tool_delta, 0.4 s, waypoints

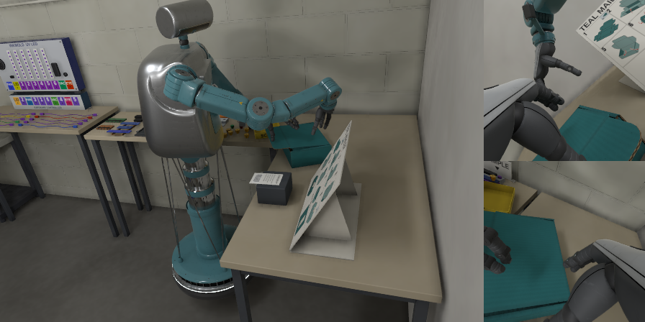R 239 650 1417, -34 94 1, 49 17 86, 96, tips 15 -12 123, 21 101 126, 4 106 125. L 103 675 1465, 48 87 -14, -83 50 24, 96, tips 15 17 120, 21 -106 124, 4 -106 125. Base. Camera 811, -6 47 88, 99 12 0

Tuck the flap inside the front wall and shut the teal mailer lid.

R494537508493481471500t500499500i500504498m500500500 L500500500500500500500t501499500i500500500m500499499 B500500500
